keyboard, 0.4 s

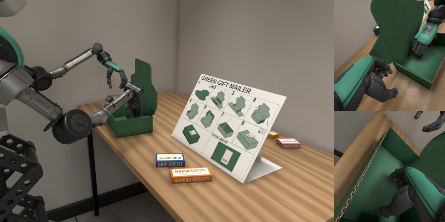R -158 469 1162, 9 99 4, -29 -1 96, 80, tips 15 -1 125, 21 94 125, 4 94 125, -13 95 121, -28 96 106. L -266 335 1381, -1 96 -27, -99 2 11, 39, tips 15 -20 124, 21 -74 125, 4 -75 125, -12 -75 122, -27 -77 109. Base. Camera 1265, 0 32 95, 100 -1 0

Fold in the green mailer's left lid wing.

R> x2 L> d45 f4 w28 k7 q26 l1
